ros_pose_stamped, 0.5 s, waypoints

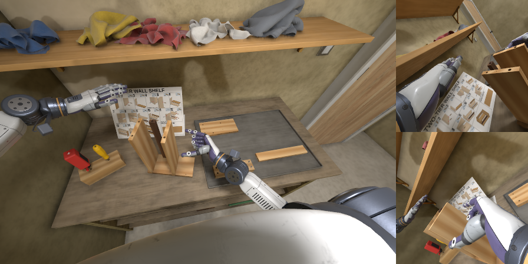R 442 -48 264, 31 95 0, 95 -31 3, 69, tips 15 -10 123, 15 104 124, 6 44 75, -10 40 68, -21 39 61. L 594 205 349, 22 -49 -84, -34 77 -54, 29, tips 56 -104 74, 27 -144 97, 4 -153 102, -18 -145 97, -40 -123 85. Base. Head -14 52. Camera 123 -18 736, 60 -15 -79, -24 -97 0
right_pose: {position: {x: 0.4419, y: -0.0484, z: 0.2638}, orientation: {x: -0.567, y: -0.424, z: -0.577, w: 0.408}}
right_gripper: {position: 0.0685}
right_thumb: {thumb_x: 0.0146, thumb_y: -0.0096, thumb_z: 0.1233}
right_index: {index_x: 0.0151, index_y: 0.1042, index_z: 0.1242}
right_middle: {middle_x: 0.0063, middle_y: 0.0436, middle_z: 0.0749}
right_ring: {ring_x: -0.0101, ring_y: 0.0404, ring_z: 0.0678}
right_little: {little_x: -0.0214, little_y: 0.0387, little_z: 0.0608}
left_pose: {position: {x: 0.5939, y: 0.2049, z: 0.3485}, orientation: {x: -0.199, y: 0.939, z: -0.275, w: 0.061}}
left_gripper: {position: 0.0295}
left_thumb: {thumb_x: 0.0558, thumb_y: -0.1040, thumb_z: 0.0741}
left_index: {index_x: 0.0267, index_y: -0.1436, index_z: 0.0966}
left_middle: {middle_x: 0.0041, middle_y: -0.1534, middle_z: 0.1015}
left_ring: {ring_x: -0.0177, ring_y: -0.1447, ring_z: 0.0973}
left_little: {little_x: -0.0402, little_y: -0.1232, little_z: 0.0848}
base: {forward: 0.0000, left: 0.0000, turn_left: 0.000}
head: {pan: -0.243, tilt: 0.908}

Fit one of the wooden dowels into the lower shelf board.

right_pose: {position: {x: 0.4469, y: -0.0557, z: 0.2578}, orientation: {x: -0.612, y: -0.506, z: -0.482, w: 0.372}}
right_gripper: {position: 0.0288}
right_thumb: {thumb_x: 0.0165, thumb_y: 0.0184, thumb_z: 0.1063}
right_index: {index_x: 0.0162, index_y: 0.0777, index_z: 0.1075}
right_middle: {middle_x: 0.0064, middle_y: 0.0435, middle_z: 0.0746}
right_ring: {ring_x: -0.0103, ring_y: 0.0398, ring_z: 0.0666}
right_little: {little_x: -0.0212, little_y: 0.0395, little_z: 0.0592}
left_pose: {position: {x: 0.5938, y: 0.2050, z: 0.3485}, orientation: {x: -0.200, y: 0.939, z: -0.273, w: 0.061}}
left_gripper: {position: 0.0291}
left_thumb: {thumb_x: 0.0559, thumb_y: -0.1045, thumb_z: 0.0743}
left_index: {index_x: 0.0269, index_y: -0.1429, index_z: 0.0972}
left_middle: {middle_x: 0.0041, middle_y: -0.1530, middle_z: 0.1023}
left_ring: {ring_x: -0.0172, ring_y: -0.1440, ring_z: 0.0981}
left_little: {little_x: -0.0397, little_y: -0.1237, little_z: 0.0840}
base: {forward: 0.0000, left: -0.0003, turn_left: -0.001}
head: {pan: -0.241, tilt: 0.908}
